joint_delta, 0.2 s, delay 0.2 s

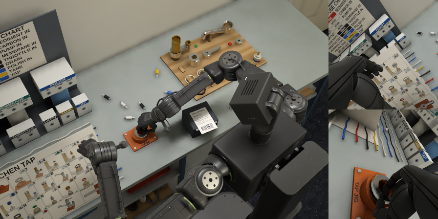R joints 80 9 -103 92 49 -49 53, 481 130 47, 0 0 -100, 68 73 0, 3, tips 15 27 91, 16 48 92, 6 37 55, -8 36 49, -19 35 44. L joints -64 80 92 125 86 -81 25, 394 410 301, 0 0 -100, -100 0 0, 81, tips 13 10 103, 18 -89 104, 3 -90 105, -11 -90 102, -24 -88 86. Torso joints 701. Base. Camera -259 667 1597, 42 -36 -83, -65 -76 1

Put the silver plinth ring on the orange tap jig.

R496502500502494503503497t501504499i500496498m500500502r500499502l501499501 B500500500
